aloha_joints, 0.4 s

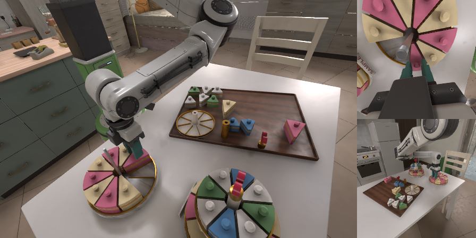R joints -8 65 106 104 -61 -82 -10, 562 -302 84, 0 0 -100, -100 4 0, 26. Torso joints 490. Base. Camera 894 -450 484, -50 56 -66, 80 60 -10
[-0.131, 1.128, 1.855, 1.818, -1.071, -1.427, -0.173, 0.28, 0.490, 0.000, 0.000, 0.000]

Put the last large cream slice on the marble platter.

[-0.275, 1.193, 1.840, 1.964, -1.121, -1.480, -0.175, 0.28, 0.490, 0.000, 0.000, 0.000]
